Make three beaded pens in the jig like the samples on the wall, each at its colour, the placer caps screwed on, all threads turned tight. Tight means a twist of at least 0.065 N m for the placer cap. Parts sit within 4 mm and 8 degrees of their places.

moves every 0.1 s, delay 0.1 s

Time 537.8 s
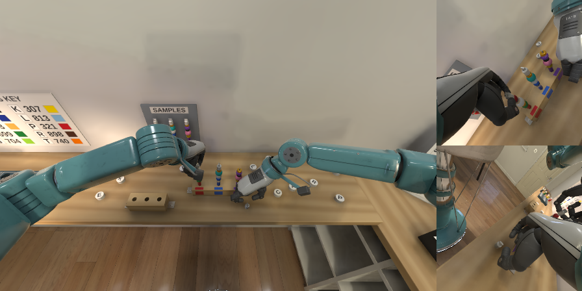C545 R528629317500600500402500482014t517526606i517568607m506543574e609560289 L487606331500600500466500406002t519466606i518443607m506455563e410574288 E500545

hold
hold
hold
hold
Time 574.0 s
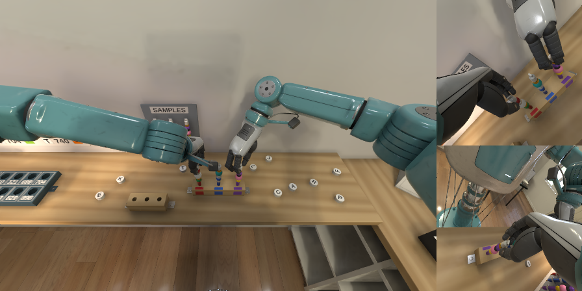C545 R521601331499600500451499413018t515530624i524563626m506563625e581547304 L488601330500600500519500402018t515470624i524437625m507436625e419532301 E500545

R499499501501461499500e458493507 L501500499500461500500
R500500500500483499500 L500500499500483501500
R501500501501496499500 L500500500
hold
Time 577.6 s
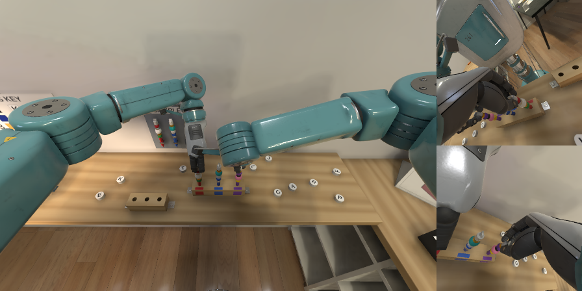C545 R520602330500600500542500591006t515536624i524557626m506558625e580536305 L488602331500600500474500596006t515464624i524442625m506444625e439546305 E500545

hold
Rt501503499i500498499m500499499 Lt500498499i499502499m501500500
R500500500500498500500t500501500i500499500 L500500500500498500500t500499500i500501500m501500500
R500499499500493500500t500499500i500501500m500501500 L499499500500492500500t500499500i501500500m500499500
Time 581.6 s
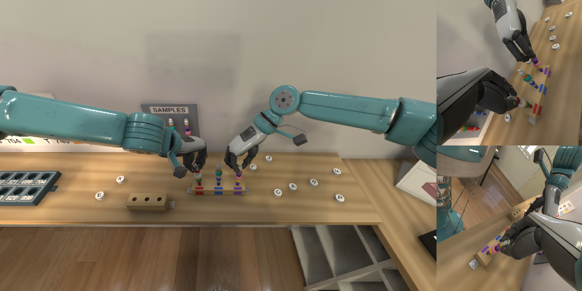C545 R521602331501600500400501494006t514537624i524558626m506557625e602543297 L487602330499600499427498432006t515463624i524443625m506442624e405527294 E500545

R501501499501534501500e511484494 L500500501500533499500e502486498
R501500499501530501500t502504499m500499500e508475494 L500500502501530499500i499505499e500501500
R500500499500529501500 L501499502501528500500e496522502
R500500499499530500500 L500500501500529500500e493538502
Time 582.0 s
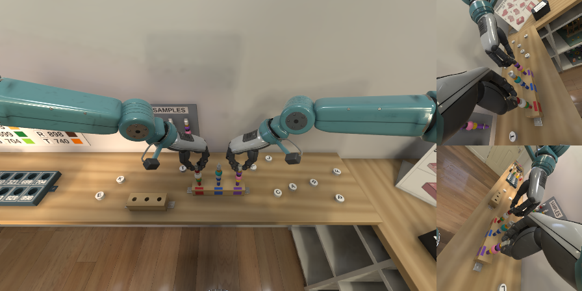C545 R521602330501600501406500534006t514536624i524558626m507558625e606532294 L487602331499600500406500465006t514463624i524443626m506442625e404528293 E500545

R500500499499530500500t502504499 L500500500500531500500e499542504
R500501500500531500500t502503499i499498499m500499499 L500500500500532500500t501493498
R499501500500534500500 L500500500500534500500
R499500500500541500500e487509509 L500500501500541500500t501494498
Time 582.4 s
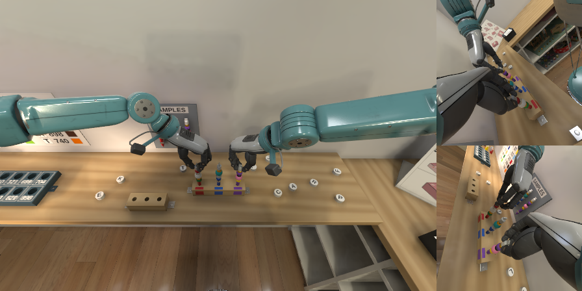C545 R521602330501600499437501577007t514536624i524558626m507558625e605530295 L487601331500600500402500519006t514463624i524443626m506442625e407541296 E500545

R499500500501548501500t502506499i499496499 L501501502500548500500i499504498m500502499
R498500500501552501500t503507498m500498499e466506518 L501501502500551500500
R498500500500553500500t503508498i499495498m500497499 L501500501500552500500t501494499
R499500501500553500500t503507498 L501500500501553500500t501493498i499505498e555497514
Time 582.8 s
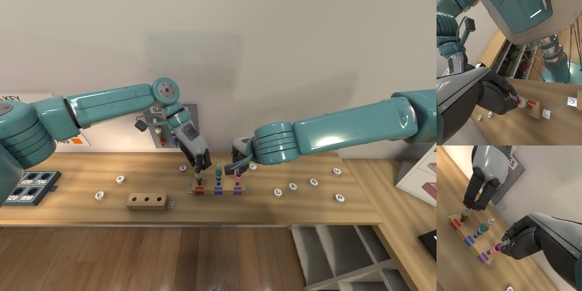C545 R520602330500600500507500600006t514537624i524558625m507557625e592533301 L488601331501600499441501581006t515464624i524443625m506442624e425546303 E500545

R499500500501548500500t502506498 L501500500501549501500t502491497m500503499
R499499500500529499500m499498500 L501500501501530501500
R499500500500511499500 L500500501t501492498
Rt502505499i500496499m500499499
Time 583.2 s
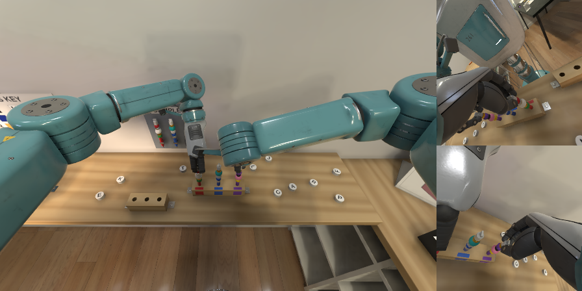C545 R520602330500600500542500591006t514537624i524558625m506557625e580536305 L488602331501600499474501597005t515463624i524443625m506443625e439545305 E500545

R500500499
Ri499496499
Lt501493498
Lt501494498i499505499m500502499
R500500500499498500500t501502500i500498500m500499500 L500499500500498501500t500497499i500502499m500501499
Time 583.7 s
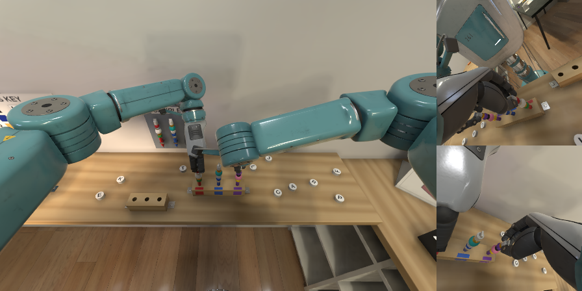C545 R520602330500600501542499591006t514537624i524558626m506558625e580536305 L488602331500600500474501596005t515463624i524443625m506443625e439545305 E500545

R500499500499495500500t500499500i501500500m500501500 L500499500500495501500t500501500i500500499m500499500
R500499501500481500500i500501500e516493496 L499499500501481500500i500499500
R501500501500462500500t500498500i500502500m500502500 L499500500501462500500t500501500i500498500m500498500e459498494
R501499500500449500500t500498500i500502500m500503500 L498500499500450500500t500502500i500498500m500498500
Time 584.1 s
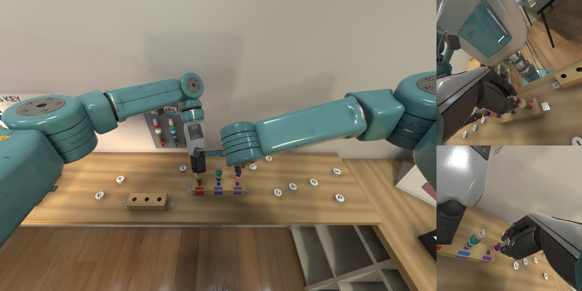C545 R520601330501600500523500597009t514535624i525560626m506559625e587533303 L488601331499600501455499589008t515465624i524441625m506441625e430545304 E500545

R501499499500445501500t500497500i500503500m500504500e547494480 L499499498500445499500t500503500i500497500m500497500e445495484
R502500499499447501500t501496500i500503500 L499500498500447499500t500503500i500497500m500497500
R501500500499451500500e527488484 L499500499500451499500t500503500i500497500
R501500501500455500500i499501500e513482490 L500500499500455499500e468482484
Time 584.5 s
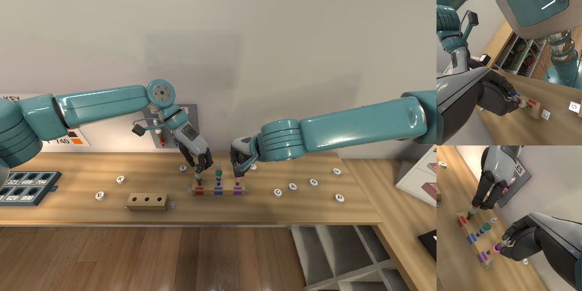C545 R521602330501600499448501585016t514532624i525563626m506563625e603530296 L487602331499600500405499532015t515468624i524438625m506438625e409542297 E500545

R501499502500462501500 L500500499500462499500
R501499502500468501500 L500500499500468499500t501501500e489476492
R501500502500471501500m500501500 L500500499500470500500
R500500502500470500500e503522502 L500499499500470500500
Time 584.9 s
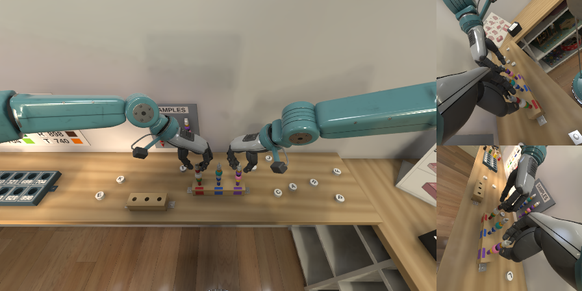C545 R521601330501600500411501546017t515531624i524564626m506563625e604526294 L487602331499600501402499478018t515469624i524436625m506437625e404532293 E500545

R500500501500469500500e504539503 L500500499499469499500e498489497
R500500500500468500500e499541504 L501500499499469499500
R500500500500467500500e491536506 L500500500500467500500e501508502
R499500500500462500500 L501499500500461500500
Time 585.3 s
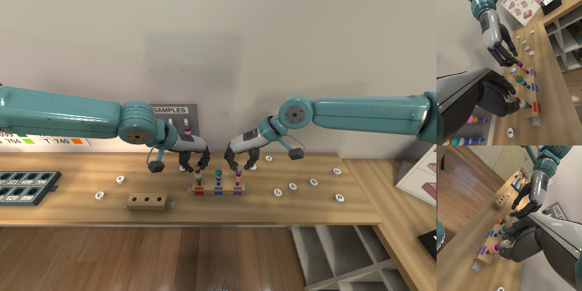C545 R521601331500600500400500502018t515531624i524564626m506564625e603542296 L487601330499600499422499438018t515469624i524436625m506437625e404529293 E500545

R500501501500456500500 L501500500501455500500
R499501502500450500500 L501500501501451500500e528507516
R499501501500447500500 L502499501501447499500
R499500500501445500500e445497517 L502499500501445500500e546506520
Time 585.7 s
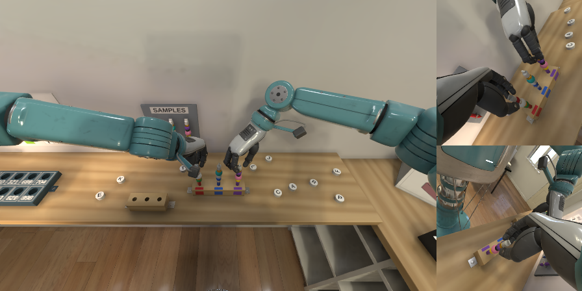C545 R521601331500600499421499439018t515531624i524564626m506564625e587547303 L488601330499600500478499402018t515470624i524436625m506437625e414533299 E500545

R499500500501445499500 L501500500500445500500
R499499501501461499500e458492507 L501500500500461500500
R500500501500483499500 L501501499500483501500
hold
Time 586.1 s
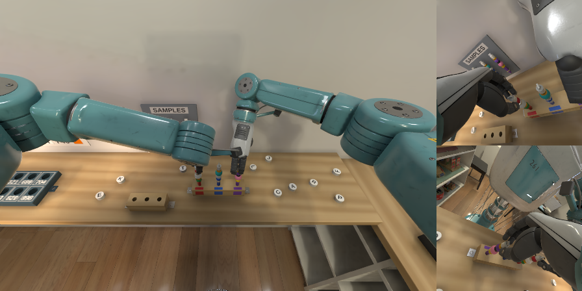C545 R520601331499600499475499403018t515531624i524564626m506564625e571545306 L488601330500600500542500409018t515470624i524436625m506437625e428537304 E500545

R501500500501500499500
hold
hold
hold
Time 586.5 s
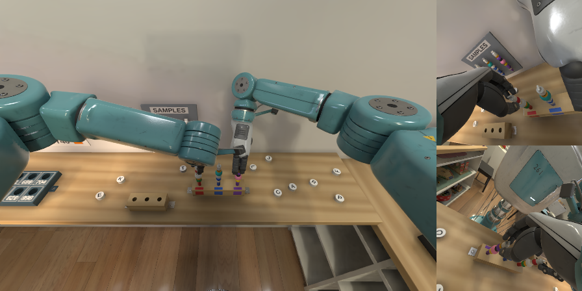C545 R520601331500600500475500403018t515531624i524564626m506564625e571545306 L488601330499600500543500410018t515470624i524436625m506437625e428537304 E500545

R499501501500502500500t500505500i500493499m500496500 L499500501500502500500t500496500i500505500m500504500
R498501501500505500500 L498500502500505499500
R498500500500510500500t500505500m500496501 L498501502500510500500t500496500i500505500m500504500
R499500500500518500500t500501500i499500500m500501500 L499501501500518500500t499500500i500501500m500499500e486494496
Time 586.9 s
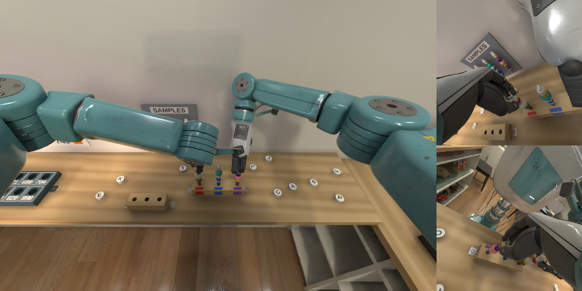C545 R520602331500600500467500406009t515535625i524558625m506560625e572546306 L488602330500600500535500406010t516466624i524441625m506441625e426536303 E500545

R501501500500533500500t501505498i499498499m500499499 L500501500499532500500t500495498i499503499m500502499
R502501500501545500500t501506498m500498499e548499490 L499500500499545500500t501488496i498506498m500505498
R502500499501551500500i500497499 L498500499500552500500t502483494i498509497m500508497
R501500498500552500500t501506498i500496499m500496499e549493482 L499500499500552499500t501485495e462493481
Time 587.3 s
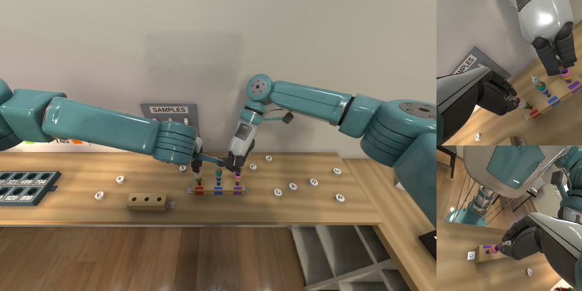C545 R520602331501600501426501433007t515537624i523557625m507560625e590545302 L487602330499600499486499401005t516463623i523443625m506442624e411534297 E500545

R501500499500548501500t501508497m499496498 L499500500500548499500
R502500499500544501500t501509497i499495499m499496498 L499500500500544500500t500487495e485483489
R501499499500539501500t501511496i499495498m500495497e524479487 L499500501499539500500t499488496
R501499499500534501500i499494498 L500499501499534499500t499489496i499507498
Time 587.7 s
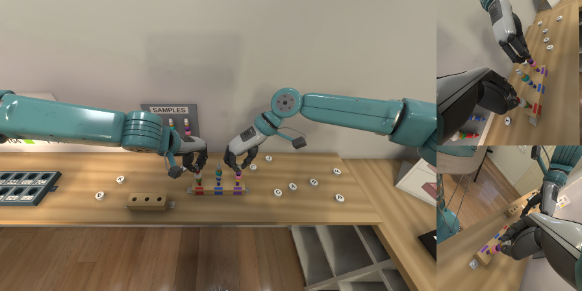C545 R521602331501600500400501496005t515538623i524556625m506559624e604539296 L487602330499600500426499433005t516462623i524443625m507442624e404527293 E500545

R500500500500532501500m500495498 L500499502500531499500i499506498m499505498
R500500499500531500500t502511496m499494498e503476496 L500499502501530500500t499490496e498521502
R500500498500530500500e499476498 L500500501500531500500t499490497
R500500499500531500500 L499500500500532500500t499491497i499505498m500504498
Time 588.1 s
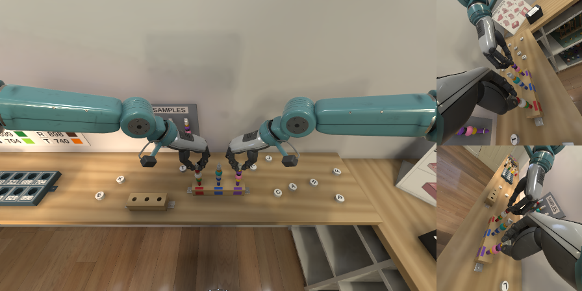C545 R521602330501600501411501547004t515538623i524556625m506559624e606529294 L487601331499600500402499479004t516462623i524443625m506443624e404533294 E500545

R500500500499531501500 L501500500500532500500
R499500500500536501500 L501500500500536500500
R499500500500544500500e485508510 L501500500500543500500e528515514
R499499500500550500500t502510497m500495498 L500500501500549500500
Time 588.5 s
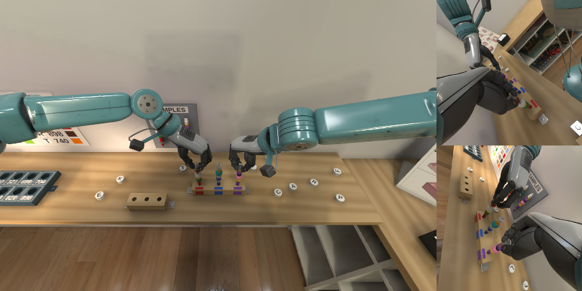C545 R521602330501600500441501581004t515538623i524556625m506559624e602531296 L487601331500600500403500524005t516463623i524443625m506443624e411542298 E500545

R498499501501552500500e463507519 L501500501500552500500
R499500501501553500500 L501501501500553500500
R499500500501553500500e453507517 L501500501501553500500e554499512
R499499499500543500500t501509497 L501500500501543501500
